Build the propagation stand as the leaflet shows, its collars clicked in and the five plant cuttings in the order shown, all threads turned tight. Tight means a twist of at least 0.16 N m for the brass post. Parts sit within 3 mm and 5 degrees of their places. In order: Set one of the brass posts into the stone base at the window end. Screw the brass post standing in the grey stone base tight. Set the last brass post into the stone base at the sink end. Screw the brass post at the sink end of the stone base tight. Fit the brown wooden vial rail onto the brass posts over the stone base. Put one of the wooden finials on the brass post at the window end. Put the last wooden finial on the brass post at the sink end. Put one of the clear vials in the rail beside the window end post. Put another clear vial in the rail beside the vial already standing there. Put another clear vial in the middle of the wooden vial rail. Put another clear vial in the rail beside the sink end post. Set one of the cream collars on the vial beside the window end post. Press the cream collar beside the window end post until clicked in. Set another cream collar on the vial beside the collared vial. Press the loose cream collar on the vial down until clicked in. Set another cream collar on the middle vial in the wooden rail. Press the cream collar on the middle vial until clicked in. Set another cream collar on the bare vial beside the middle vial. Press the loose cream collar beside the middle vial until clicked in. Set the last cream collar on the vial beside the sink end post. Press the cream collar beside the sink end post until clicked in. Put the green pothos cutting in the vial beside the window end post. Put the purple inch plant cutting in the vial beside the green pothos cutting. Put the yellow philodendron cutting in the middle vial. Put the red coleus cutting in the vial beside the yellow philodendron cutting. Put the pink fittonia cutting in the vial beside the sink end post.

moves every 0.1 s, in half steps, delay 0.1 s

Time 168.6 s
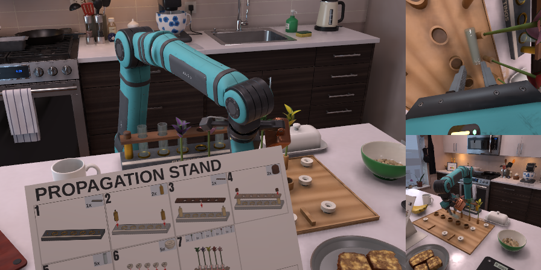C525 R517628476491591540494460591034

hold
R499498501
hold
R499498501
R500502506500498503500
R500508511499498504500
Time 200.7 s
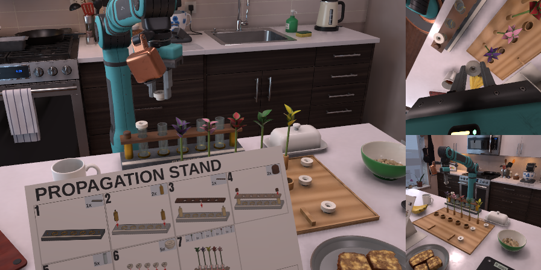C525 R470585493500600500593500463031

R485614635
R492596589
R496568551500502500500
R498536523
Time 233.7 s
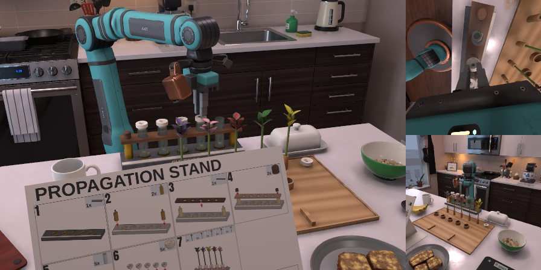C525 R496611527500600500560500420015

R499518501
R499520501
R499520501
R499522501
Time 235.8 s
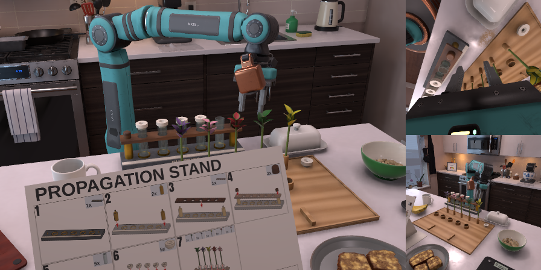C525 R536608523490598481591501459046

R674492486475440503500
R641500485479450499500
R604514483484464499500
R559546473491478497500
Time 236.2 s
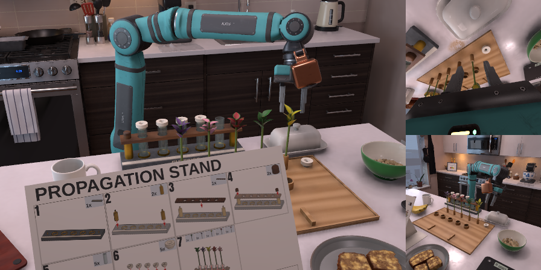C525 R564608520496594465600501491046

R527578463
R507604455
R499610452499500499500
R498592462
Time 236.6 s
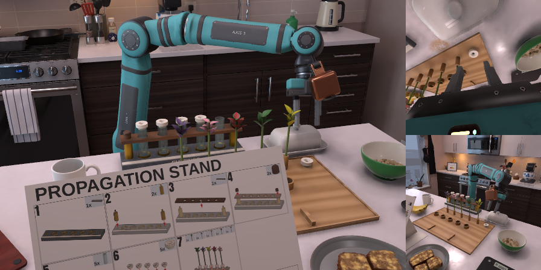C525 R572618515500592462600501501046

R498564473
R498532487
hold
hold
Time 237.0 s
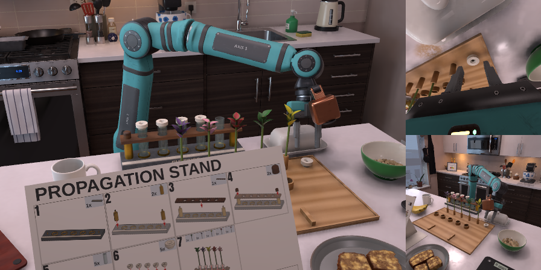C525 R572631509500592461600501501046

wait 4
R496496502
hold
hold
R497500500
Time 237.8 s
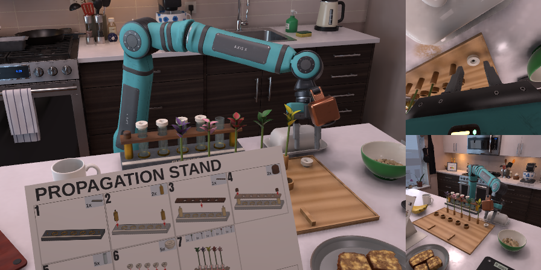C525 R572631509500592461600500501046

R497506497
R497518492
R497530486
R497540483
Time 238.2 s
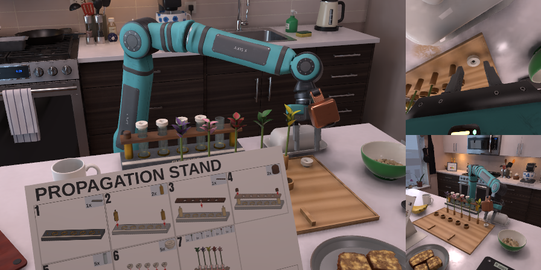C525 R572633508500592461600500501046

R498542482
R498534487
R497522492
R498510496
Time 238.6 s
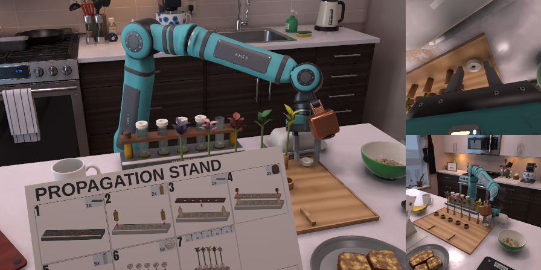C525 R571640505500592461600501500046

R499502499499500499494
hold
hold
R499496501500500500494
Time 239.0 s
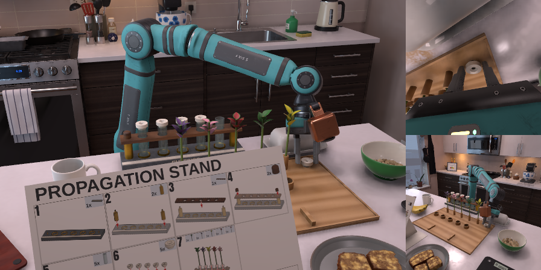C525 R572641505500592461600500500040

hold
R499498501500500500494
hold
R497498503500500500494
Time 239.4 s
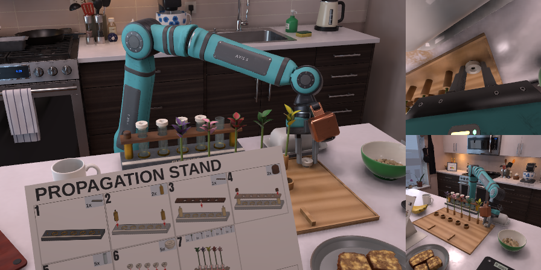C525 R572641505500592461600500500033

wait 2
R497488506
R497472511
R498438526
R498404540
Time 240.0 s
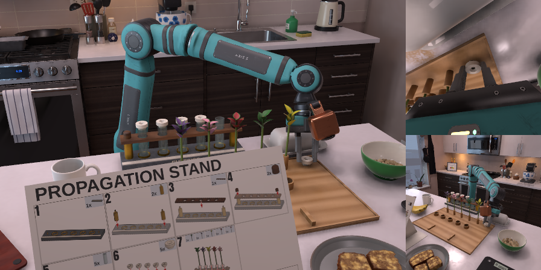C525 R572639506500592461600500500033

R497378552
R492364558
R475364561500504500500
R449370562500508500500
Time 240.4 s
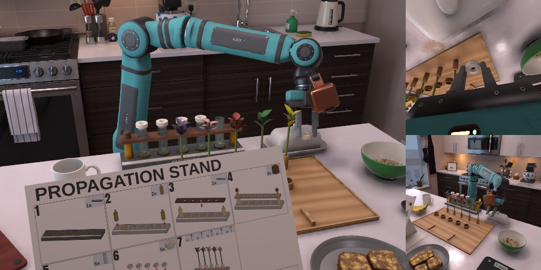C525 R571620513500592461600500501033

R404396558500518500500
R363426549500526500500
R330460540500532500500
R315480531500534500500
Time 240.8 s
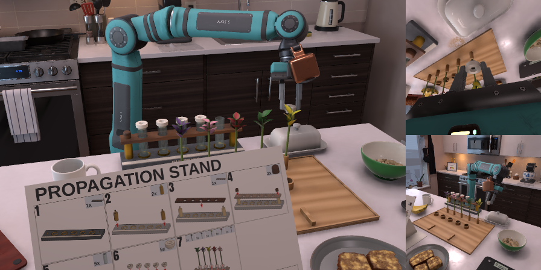C525 R557605522497592461600500491033

R310494529501536501500
R311500527501536501500
R324500526501534501500
R346502522499530501500
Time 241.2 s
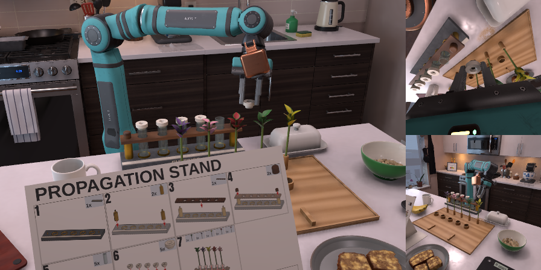C525 R527603527490592463596499472033

R391508515499522501500
R435514510
R470514505
hold
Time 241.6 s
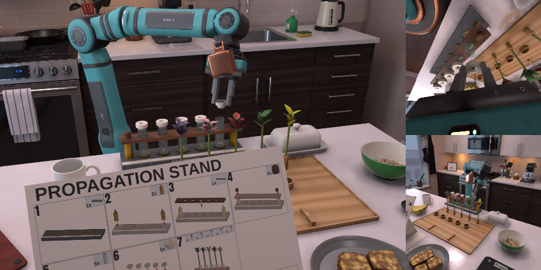C525 R510605529485592464592499461033

hold
hold
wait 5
R499506501508500497500
R500512503517500494500
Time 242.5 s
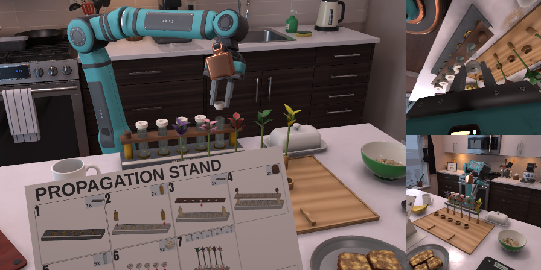C525 R509606529485592464592500461033

R499520501527500489500
R499526501532502486500
R499528501532502486500
R500526503527500487500
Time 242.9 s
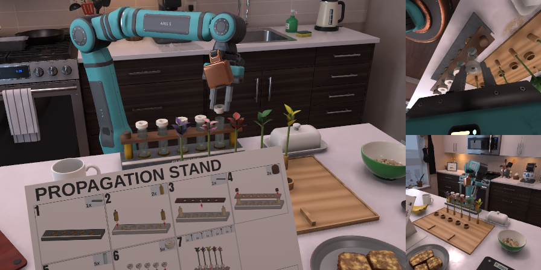C525 R510609529490597477592500461033

R500522503517500491500
R499518501
R497512500
R496506496500500500500
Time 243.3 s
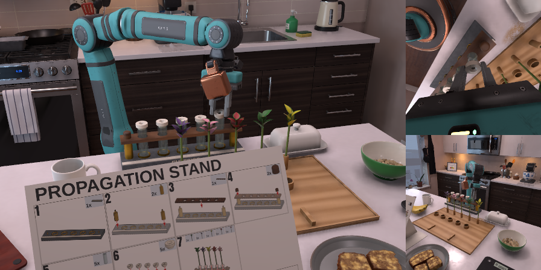C525 R510613529495599487592500460033

R496502496497500503500
R496498493492500503500
R497498497482500508500
R499496501471500511500
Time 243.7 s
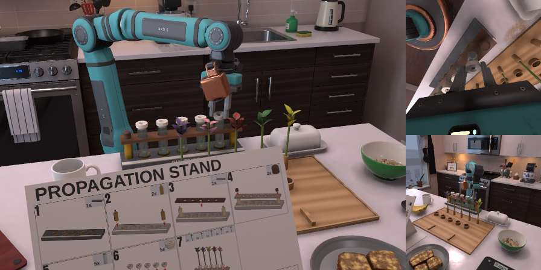C525 R509614528494599485592500460033

R500498506465500514500
R500500506465500514500
R500504506475500512500
R500504506
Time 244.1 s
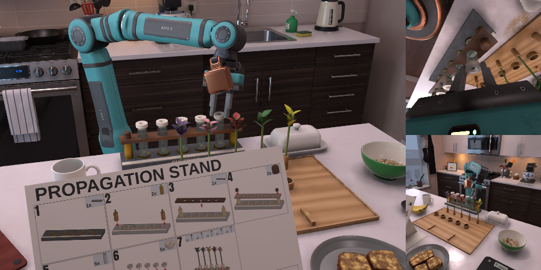C525 R509614529486594468592500460033

R500504506
hold
hold
hold
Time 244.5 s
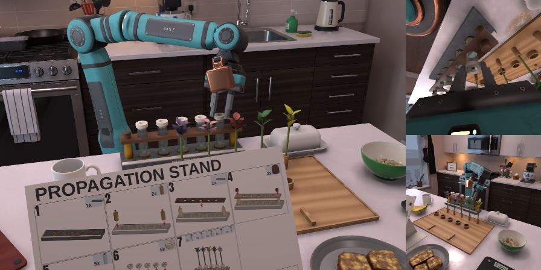C525 R510615529484592464592500460033

R499498501500500500510
R499498501500500500509
hold
hold
R499496501
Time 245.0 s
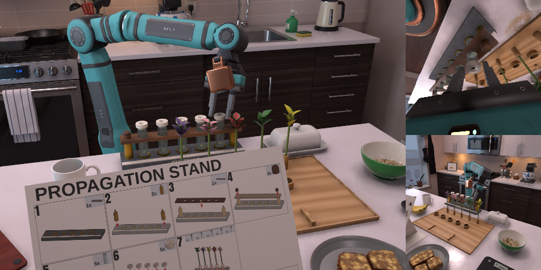C525 R510615529484592464592500460042

R499482501
R499468501
R500462503
R499466504503500497500
R499482504520500491500
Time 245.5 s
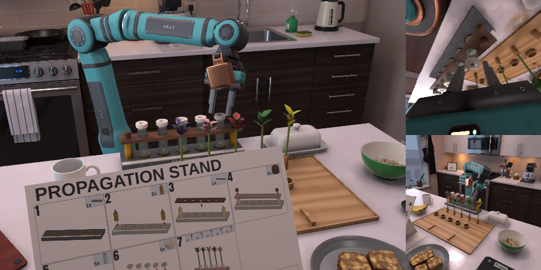C525 R510611529484592464592500460042

R499496504541500483500
R500506506556500476500
R502508507560500474494
R500504506546500480500
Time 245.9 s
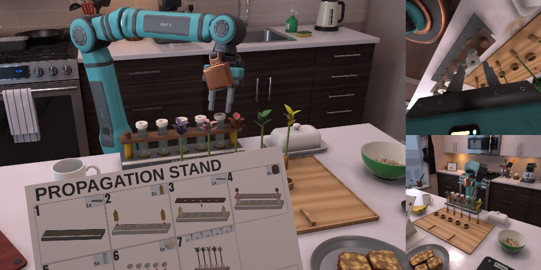C525 R510610530491598480592500460042

R500498503525500488494
hold
R499498504501500499494
hold
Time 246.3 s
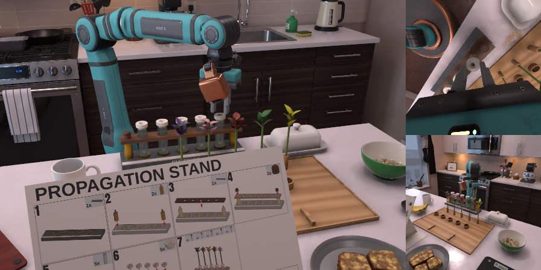C525 R510611530500600500592500461030

R499498501500500500494
R499498501
R499498501500500500497
R499506501
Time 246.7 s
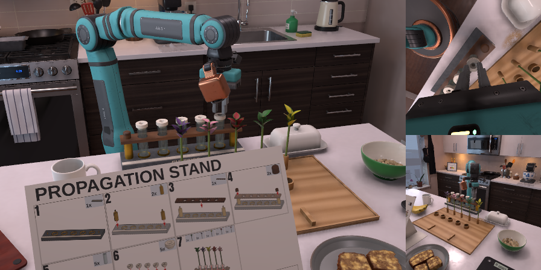C525 R510611530500600500592500461018

R499512501
R499516501
R499518501
R499518501
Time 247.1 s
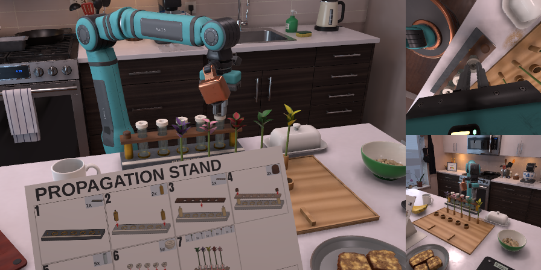C525 R510612530500600500592500461015

R499522501
R499526501
R500526500
R500526500
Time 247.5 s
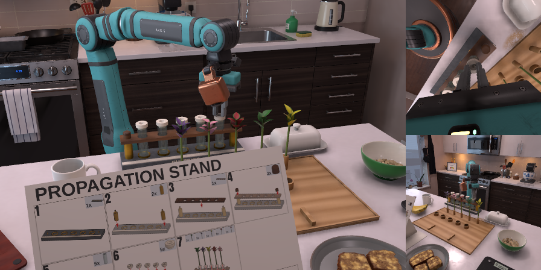C525 R510613530500600500592500461015

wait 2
R500514500
R500498500
R501468499497498503500
R504440496493496504509
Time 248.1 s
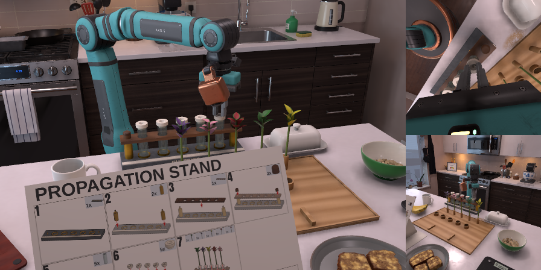C525 R510613530500600500592500461015

R512438490480490506500
R521462481468484511500
R530494471454476514500
R537514464445470517500
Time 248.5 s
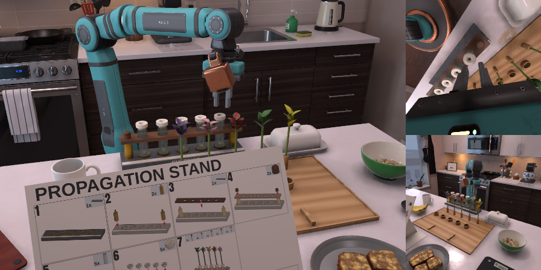C525 R512605528496599489594500466024

R541520459438468516500
R544522459435466513500
R547520459434466509500
R549520461432464507500
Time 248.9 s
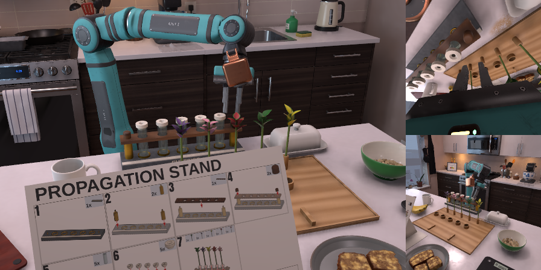C525 R519609521492590457599500483024

R551518461432464504500
R553518462434464500500
R553516465435466496500
R552514469438468493500
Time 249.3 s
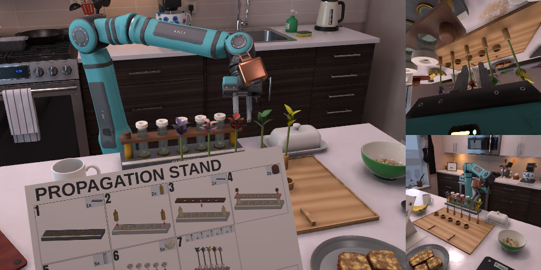C525 R527612514501568427600501502024

R543512475449472493500
R533508479462478494500
R521504475477486495500
R512502473
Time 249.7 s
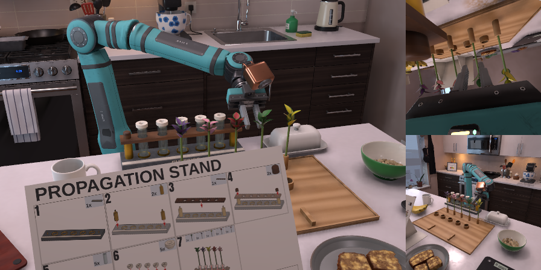C525 R534614510514546412599500516024

R506500476
hold
hold
hold
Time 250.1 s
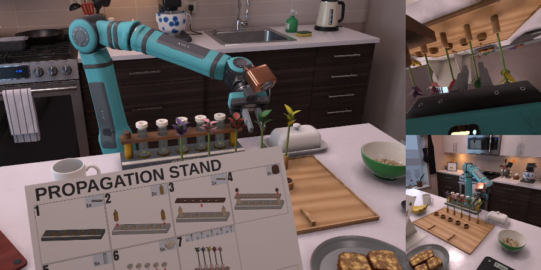C525 R535615506517543411598500518024

hold
R499496499497500500500
R500496492
R505496474
R509496459
R511496445
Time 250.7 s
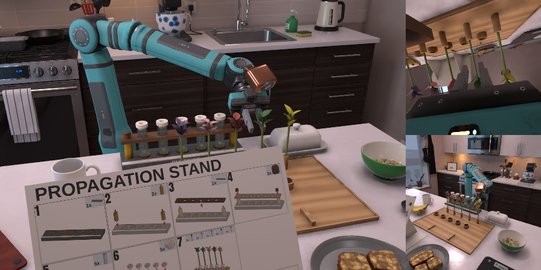C525 R535614505517542411598500518024

R511496442
R509498453
R504498470
R501496487
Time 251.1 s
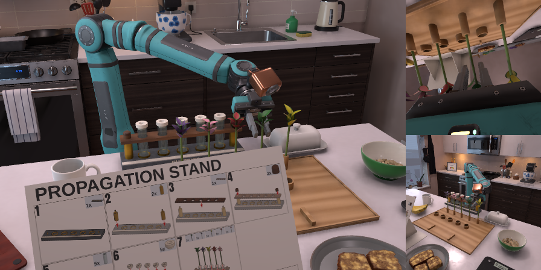C525 R538614496516542411598500518024

R498496496500500500497
hold
R497498500500500500497
hold
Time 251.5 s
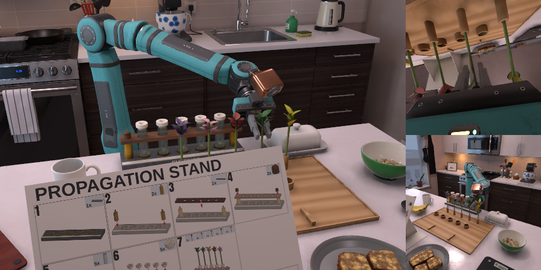C525 R538614494516542411598500518021

R499498501500500500497
hold
R499496501500500500497
hold
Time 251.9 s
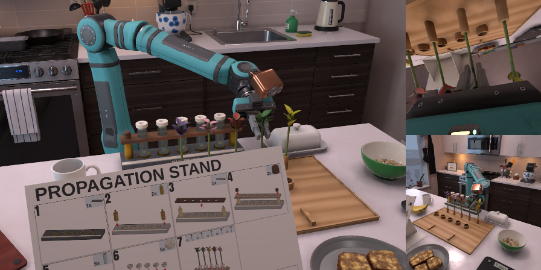C525 R538614494516542411598500518015

R497496503499500499497
hold
R497498503500500500497
hold
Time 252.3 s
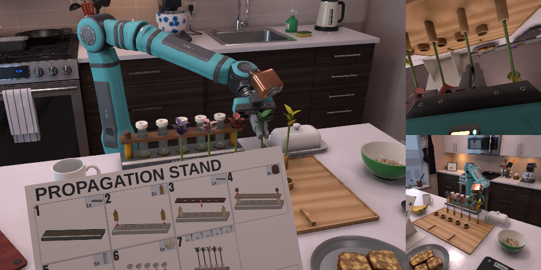C525 R538614494517542411598500518008

hold
hold
R499488501
R499472501500500500507
R499436501
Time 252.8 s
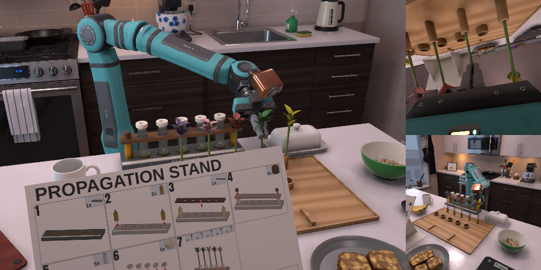C525 R538614494516542411598500518005

R494402503
R480374512
R460360522
R422358542499498499500
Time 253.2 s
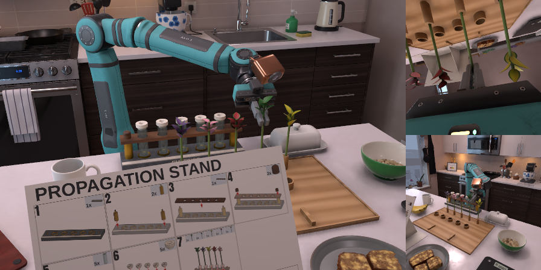C525 R537602494516543411598500518005

R387368558
R356398567499496499500
R338434569
R327468559
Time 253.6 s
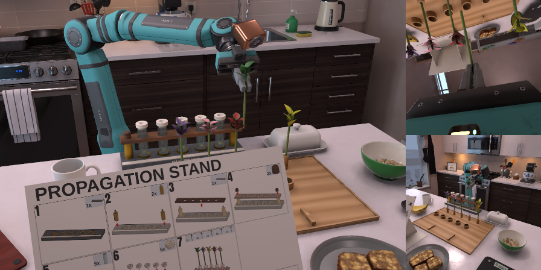C525 R523581502518542411598500519005

R324488548500498500500
R324500531500498500500
R329506520500496500500
R348506512
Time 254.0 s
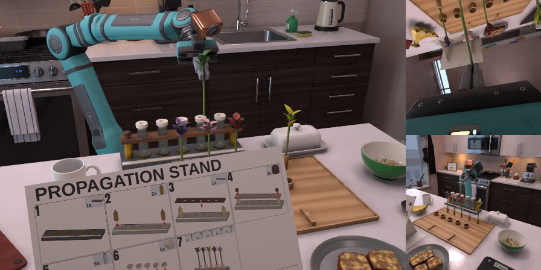C525 R495577510519542411598500521005

R367506509
R386504507
R395504505500500503500
R404502508
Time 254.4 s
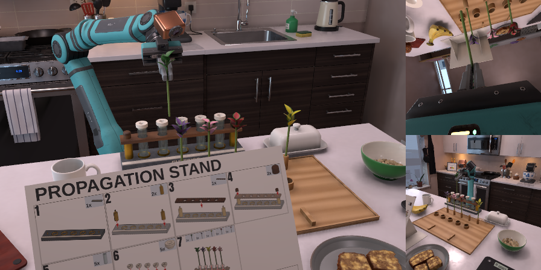C525 R472579511521542412597499523005

R410502511499498501500
R428506512
R449514507
R475514503
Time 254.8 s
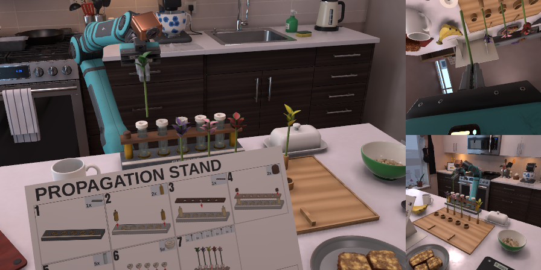C525 R457579513522541412597500524005

R489510500
hold
hold
hold
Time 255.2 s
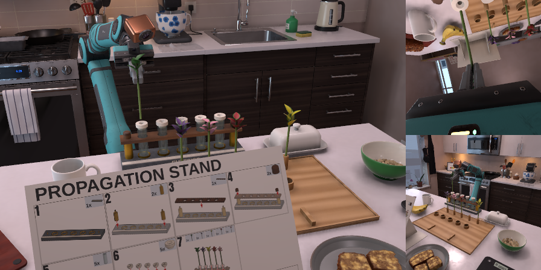C525 R454581514522541411597500524005

R501500499
hold
hold
R504502496
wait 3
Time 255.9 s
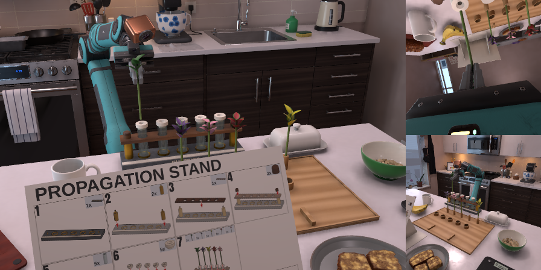C525 R454582513522541412597500524005

hold
R501502499503500500500
R501504499
R501508499
R501510499
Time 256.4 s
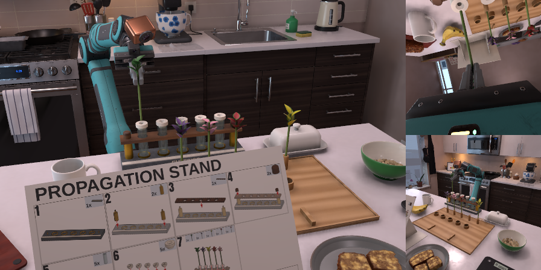C525 R454582513522542412597500524005

R501512499
R501514499
R501518499
R500520500
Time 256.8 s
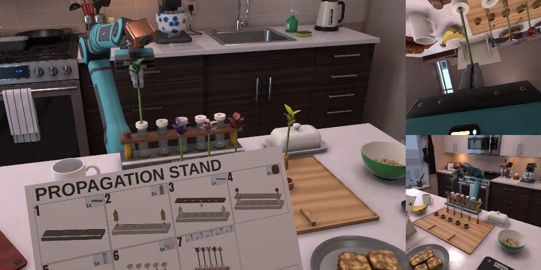C525 R454584513522542412597500524005

R500524500
R500530500
R501542499
R501554499
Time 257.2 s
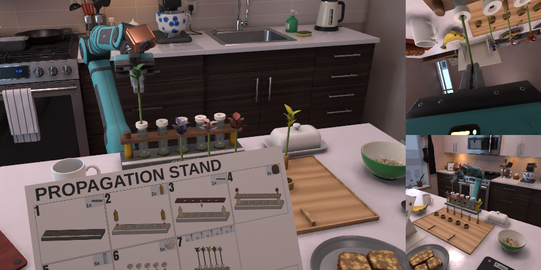C525 R454588513522542412597500524005

R501566499
R503572500
R501574501
R501570501
